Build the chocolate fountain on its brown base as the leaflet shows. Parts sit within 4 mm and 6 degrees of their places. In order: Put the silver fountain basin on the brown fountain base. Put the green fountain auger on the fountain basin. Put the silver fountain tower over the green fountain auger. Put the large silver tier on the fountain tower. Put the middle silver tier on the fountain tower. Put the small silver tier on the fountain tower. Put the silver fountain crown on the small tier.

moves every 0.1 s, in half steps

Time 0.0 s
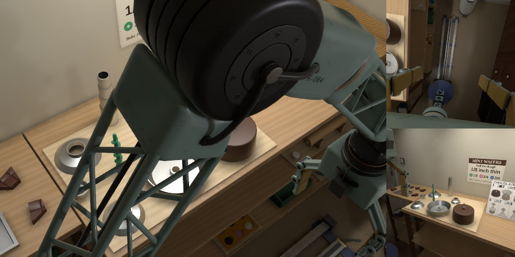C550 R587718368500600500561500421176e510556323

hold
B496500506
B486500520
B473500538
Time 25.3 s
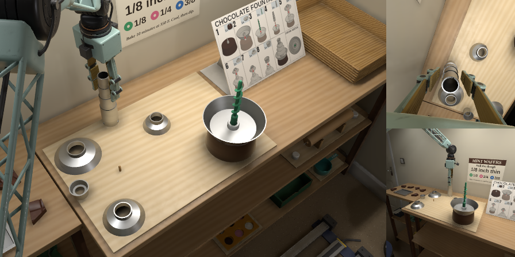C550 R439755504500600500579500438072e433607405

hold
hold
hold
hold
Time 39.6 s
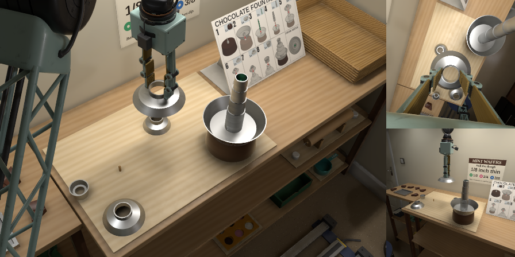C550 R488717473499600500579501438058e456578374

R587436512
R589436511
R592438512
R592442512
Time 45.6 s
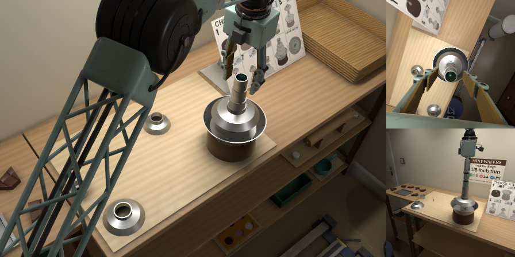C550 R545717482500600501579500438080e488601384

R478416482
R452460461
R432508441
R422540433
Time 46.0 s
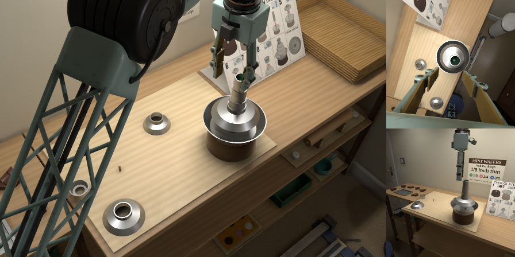C550 R534712473501600501579500438079e482590376

R422546433
R424548434
R427552435
R428552437
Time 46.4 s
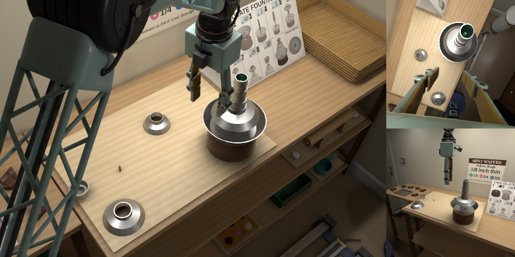C550 R519723459501600501579500438079e473579368

R428554437
R430554436
R428558437
R429556439
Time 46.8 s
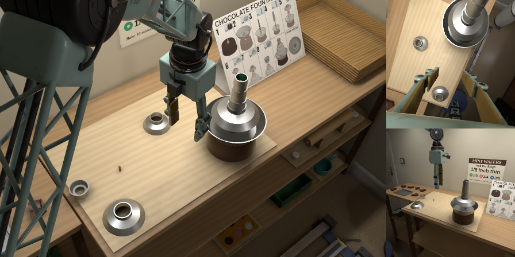C550 R504735446501600501579500438079e467573364

R429558439
R431558438
R429558439
R431558438
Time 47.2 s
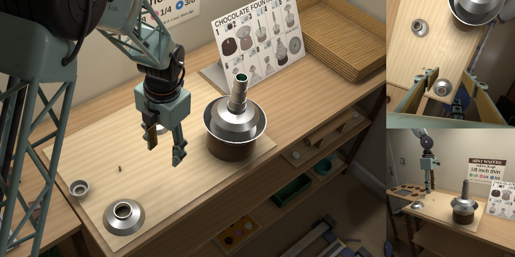C550 R489747433501600501579500438079e461571363

R430558440
R429560439
R431560438
R431562440
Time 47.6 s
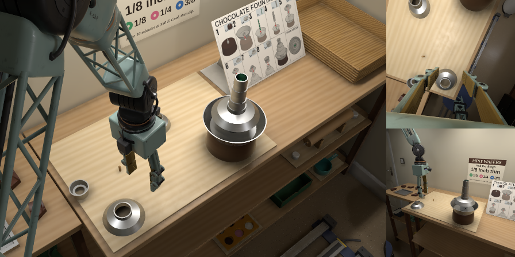C550 R474760420501600501579500438079e456571366

R434562441
R439558447
R450552455
R466542470
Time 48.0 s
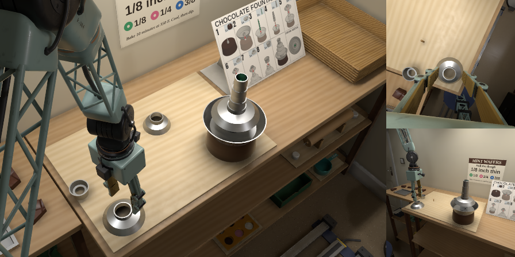C550 R462772410501600500579500438079e452575372

R481530483
R492514493
hold
hold
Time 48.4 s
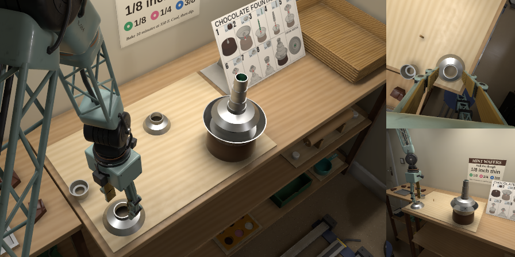C550 R461775408500600500579500438079e451577375

hold
R500510500
R500520500
R501532502
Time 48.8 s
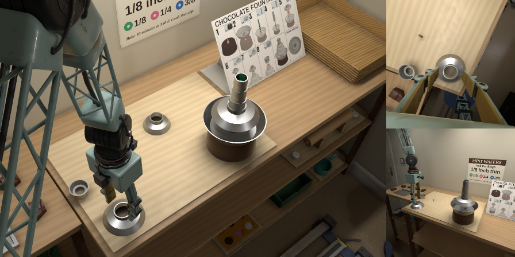C550 R461777409500600500579500438079e452579376

R499534503
R500528500
R500518500
hold
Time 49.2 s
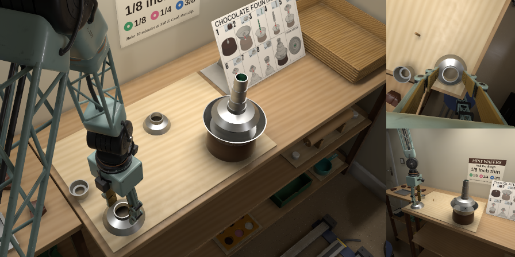C550 R461783409500600500579500438079e453583381

hold
hold
R500500500500500500463
hold
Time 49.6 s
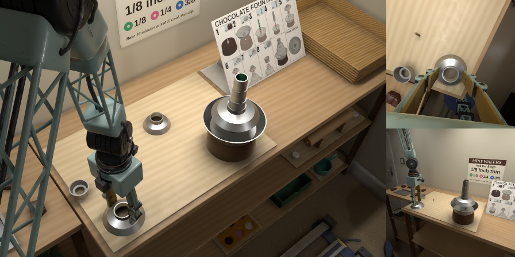C550 R461783409500600500579500438072e453583381

hold
hold
hold
hold
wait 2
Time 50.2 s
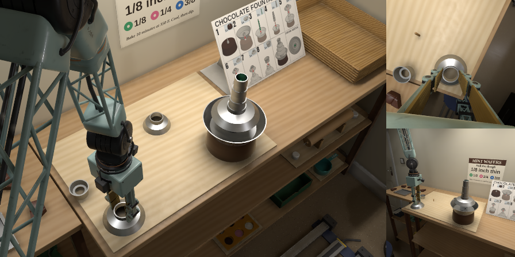C550 R461783409500600500579500438052e453583381

R500480500
R504458503
R518430516
R538418533
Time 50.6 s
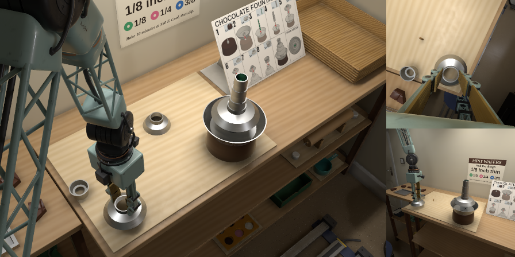C550 R463772411500600501579500438052e452578375

R552412544
R559414549
R562418555
R564420556
